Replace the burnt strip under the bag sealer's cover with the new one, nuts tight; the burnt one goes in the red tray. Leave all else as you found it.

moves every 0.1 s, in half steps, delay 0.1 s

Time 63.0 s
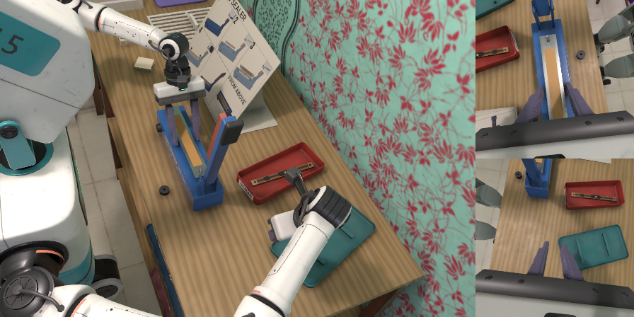C550 R546719382487593535593500536029e511667298 L487738464515593465408500460054e406672510

L497456490
L487446467
L479452442500500500489
L470474423
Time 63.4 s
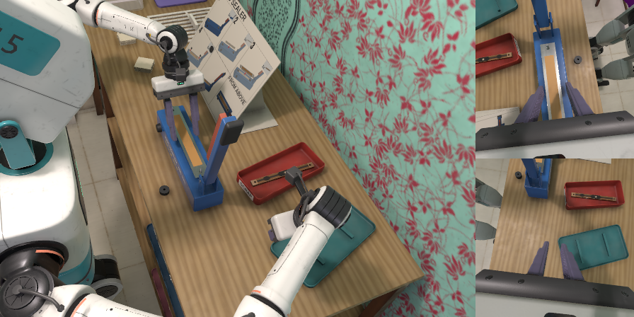C550 R546719382487593535593500537029e511667298 L486730460515593465408500460054e405669510

L467494411
L466502407
L467516413e527484490
L476546432
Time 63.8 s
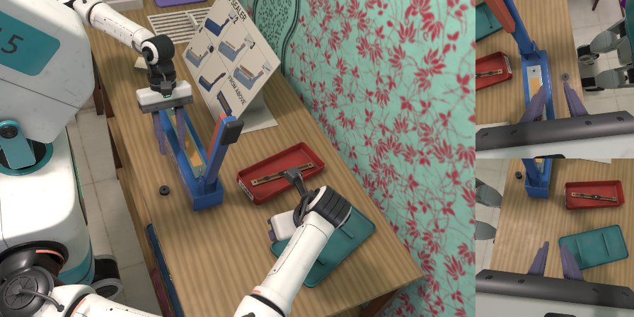C550 R546719382487593535593500537029e511667298 L479727442515593466408501460043e408666509

L484570454
L492574481
L498558496
L500536500
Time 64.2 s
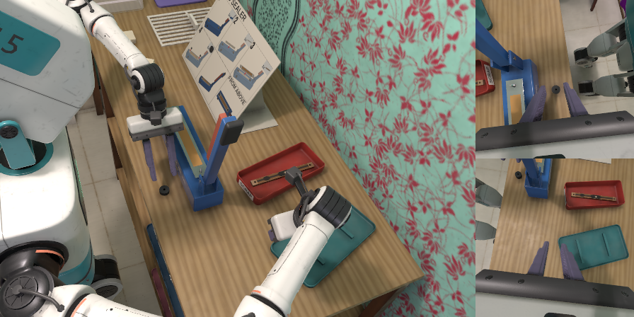C550 R546719382487593535593500537029e511667298 L475740431515593466408500460043e413668508

L500518500
L500508502
hold
L500500500
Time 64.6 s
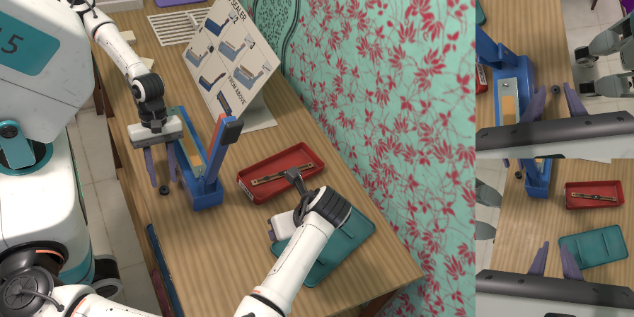C550 R546719382487593535593500537029e511667298 L475745431515593465408500460043e414670508

hold
L500506500500500500496
L500524502
L500536502
L500538500
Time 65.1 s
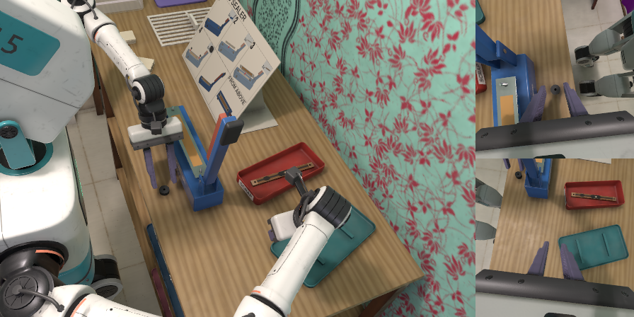C550 R546719382487593535593500536029e511667298 L475747431515593465408500460043e414671508

L500534500
L500524500e508502497
L500514502
hold
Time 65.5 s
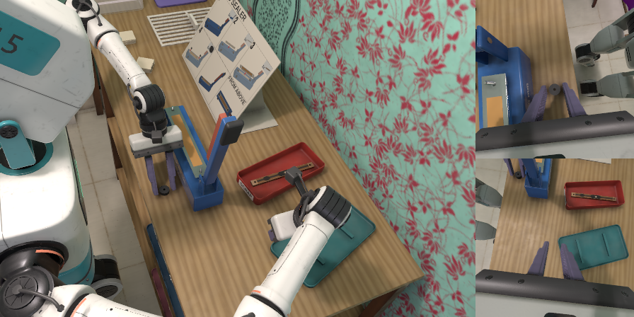C550 R546719382487593535593500536029e511666298 L475755431515593465408500460039e416674508

L500502500
L500500500502500500462
hold
hold
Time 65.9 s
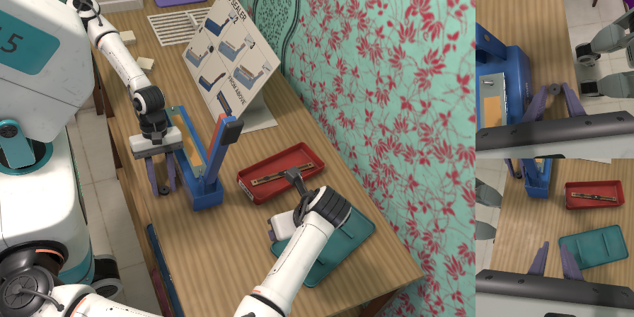C550 R546719382487593535593500537029e511666298 L475755431515593466408500460039e416673508

hold
hold
hold
hold
